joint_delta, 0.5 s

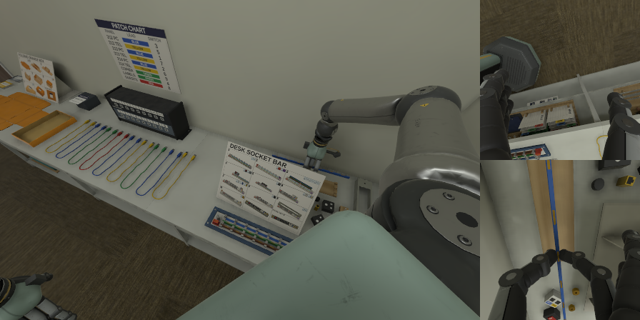R joints 85 70 -123 69 -54 13 -35, 436 -612 133, -2 3 -100, -62 79 4, 0, tips 0 -12 144, 23 85 142, 0 5 145, -23 88 140. L joints 99 71 -124 117 -66 -7 -32, 401 381 211, -1 -1 -100, 96 26 -1, 126, tips 0 76 145, 23 -74 147, 0 -74 147, -23 -74 147. Torso joints 917. Base. Head -30 50. Camera 121 -40 840, 56 -32 -77, -50 -87 0

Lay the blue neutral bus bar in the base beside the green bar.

R656489569560277475536500t500515493i500493503m500481489r500494503 L500501500500500500500500i500500500m500500500r500500500 B500500500
